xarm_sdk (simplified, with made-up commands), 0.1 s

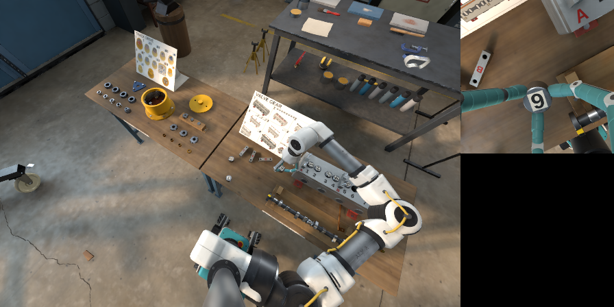R 514 -62 162, 1 0 -100, -91 -40 -1, 28, tips 0 -20 198, 18 11 199, -18 11 199. Base. Camera 93 23 1014, 39 21 -90, 46 -89 0
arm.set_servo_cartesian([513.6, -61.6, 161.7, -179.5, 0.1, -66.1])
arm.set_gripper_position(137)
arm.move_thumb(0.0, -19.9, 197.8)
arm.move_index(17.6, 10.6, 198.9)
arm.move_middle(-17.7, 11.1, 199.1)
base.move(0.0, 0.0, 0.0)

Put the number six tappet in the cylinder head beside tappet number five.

arm.set_servo_cartesian([528.1, -134.0, 214.4, -179.9, -0.1, -66.1])
arm.set_gripper_position(64)
arm.move_thumb(0.0, 3.9, 189.3)
arm.move_index(-14.7, -8.1, 183.5)
arm.move_middle(16.1, -9.2, 183.1)
base.move(0.0, 0.1, 0.0)
